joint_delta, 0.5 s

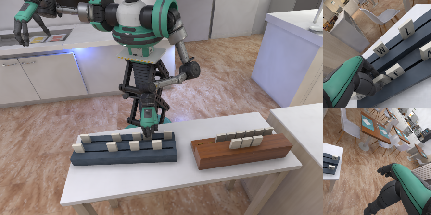R joints 109 62 -74 113 -99 92 -130, 462 -221 466, 0 0 -100, 100 0 0, 96, tips 15 -12 123, 21 106 124, 4 106 125, -13 107 122, -28 104 102. L joints 6 30 -14 110 3 -78 47, 474 280 65, 0 0 -100, -91 -42 0, 2, tips 15 -33 125, 16 -57 126, 6 -44 74, -10 -41 66, -22 -39 59. Torso joints 339. Base. Camera 985 608 731, -69 -33 -64, -40 92 -4

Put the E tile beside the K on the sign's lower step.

R501499501500501501500500 L525530537565551414483498t501488496i502511495m500500494r500500495l501500496 B500500500
